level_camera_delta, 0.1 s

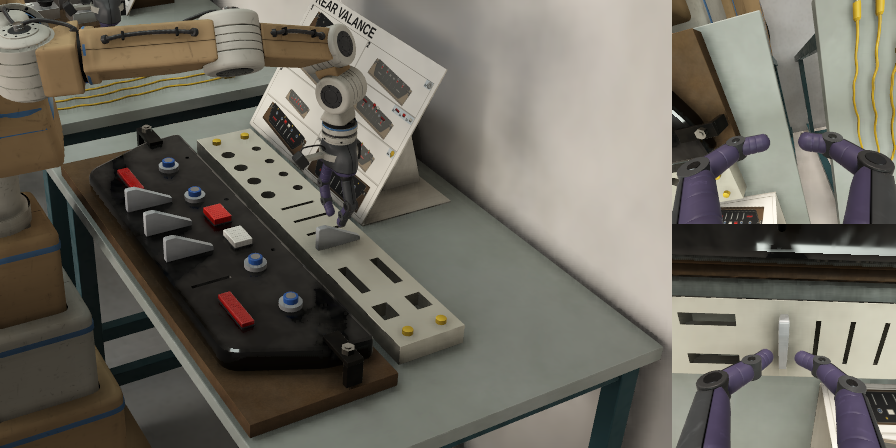R 35 955 1589, 0 100 0, -49 0 87, 22, tips 0 -20 146, 0 19 146. L -436 890 2062, 0 100 0, -34 0 94, 26, tips 0 22 130, 0 -21 130. Base. Camera 1031, 2 52 85, 100 -4 0

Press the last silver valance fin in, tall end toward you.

R500515499500500500499t500500500i500500501 L500500500t500500500i500500500 B500500500
